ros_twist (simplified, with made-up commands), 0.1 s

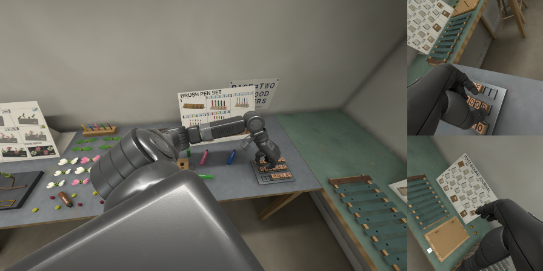R 444 -412 480, 0 0 -100, 100 0 0, 96, tips 15 -12 123, 21 106 124, 4 106 125, -13 107 122, -28 104 102. L 437 193 104, 1 0 -100, -38 93 0, 15, tips 15 -26 124, 15 -68 125, 7 -44 74, -10 -40 66, -22 -39 59. Base. Head 57 48. Camera 35 65 671, 36 55 -75, 83 -55 0

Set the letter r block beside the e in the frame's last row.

right_twist: {linear: {x: 0.000, y: 0.000, z: 0.000}, angular: {x: 0.00, y: 0.00, z: 0.00}}
right_gripper: {position: 0.096}
right_thumb: {thumb_x: 0.000, thumb_y: 0.000, thumb_z: 0.000}
right_index: {index_x: 0.000, index_y: 0.000, index_z: 0.000}
right_middle: {middle_x: 0.000, middle_y: 0.000, middle_z: 0.000}
right_ring: {ring_x: 0.000, ring_y: 0.000, ring_z: 0.000}
right_little: {little_x: 0.000, little_y: 0.000, little_z: 0.000}
left_twist: {linear: {x: -0.093, y: 0.135, z: 0.005}, angular: {x: -0.05, y: 0.02, z: 1.24}}
left_gripper: {position: 0.015}
left_thumb: {thumb_x: 0.000, thumb_y: 0.000, thumb_z: 0.000}
left_index: {index_x: 0.000, index_y: 0.000, index_z: 0.000}
left_middle: {middle_x: 0.000, middle_y: 0.000, middle_z: 0.000}
left_ring: {ring_x: 0.000, ring_y: 0.000, ring_z: 0.000}
left_little: {little_x: 0.000, little_y: 0.000, little_z: 0.000}
cmd_vel: {linear: {x: 0.000, y: 0.000}, angular: {z: 0.00}}
head: {pan: 0.00, tilt: 0.00}
